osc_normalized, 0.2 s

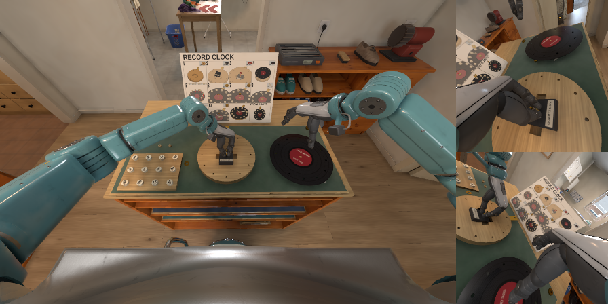R 464 -230 176, 0 0 -100, 86 51 0, 96, tips 15 -12 123, 21 106 124, 4 106 125. L 465 8 55, -31 0 -95, -62 76 20, 0, tips 15 -39 124, 24 -53 126, 7 -50 125. Base. Head 0 55. Camera 122 0 551, 57 0 -82, 0 -100 0

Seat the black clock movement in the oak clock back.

[0.000, 0.000, 0.000, 0.000, 0.000, 0.000, -1.00, 0.000, 0.000, 0.000, 0.000, 0.000, 0.000, 0.000, 0.000, 0.000, 0.002, -0.001, 0.027, 0.000, -0.110, 0.001, 1.00, 0.000, 0.000, 0.000, 0.000, 0.000, 0.000, 0.000, 0.000, 0.000, 0.000, 0.000, 0.000, 0.000, 0.000]
